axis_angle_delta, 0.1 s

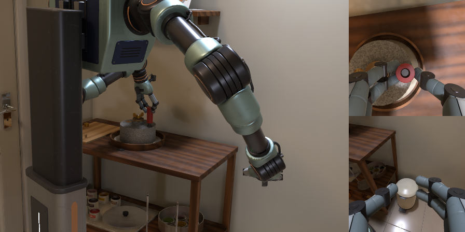R 356 -411 988, 72 51 -47, 61 -79 7, 27, tips 0 -22 145, 12 21 147, -12 21 146. L 492 280 1026, 40 6 -91, 11 -99 -1, 18, tips 0 17 145, 12 -19 146, -12 -18 146. Base. Camera -711 -1111 1490, 67 69 -26, 72 -69 5

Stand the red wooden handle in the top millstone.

right position: 0.0 0.0 0.0; gripper: 2.7; thumb: 0.0 0.1 0.0; index: 0.0 -0.1 -0.1; middle: 0.0 0.0 0.0
left position: 0.0 0.1 -1.3; rotation: 0.30 -0.95 -0.02 0.1; gripper: 0.4; thumb: 0.0 -0.7 -0.3; index: 0.0 0.8 -0.3; middle: 0.0 0.5 -0.2
base: 0.0 0.0 0.0
